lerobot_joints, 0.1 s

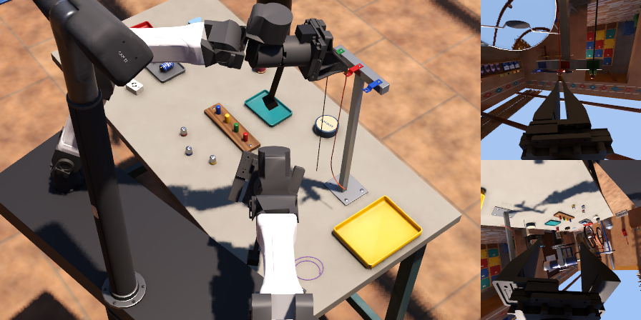R joints 42 -43 145 24 85 18, 235 -103 204, 54 60 -59, -55 78 30, 75. L joints 53 23 60 20 112 7, 453 -125 419, 84 -50 -21, 51 86 -4, 7. Camera -519 -740 1474, 48 43 -76, 67 -74 0
{"right_j1.pos": 42.3, "right_j2.pos": -43.4, "right_j3.pos": 145.3, "right_j4.pos": 24.1, "right_j5.pos": 85.3, "right_j6.pos": 18.0, "right_grip.pos": 100, "left_j1.pos": 53.0, "left_j2.pos": 22.7, "left_j3.pos": 60.1, "left_j4.pos": 19.9, "left_j5.pos": 111.7, "left_j6.pos": 6.9, "left_grip.pos": 9}

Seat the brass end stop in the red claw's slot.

{"right_j1.pos": 42.3, "right_j2.pos": -43.4, "right_j3.pos": 145.3, "right_j4.pos": 24.1, "right_j5.pos": 85.3, "right_j6.pos": 18.0, "right_grip.pos": 100, "left_j1.pos": 52.8, "left_j2.pos": 22.9, "left_j3.pos": 60.5, "left_j4.pos": 19.4, "left_j5.pos": 111.5, "left_j6.pos": 6.8, "left_grip.pos": 7}
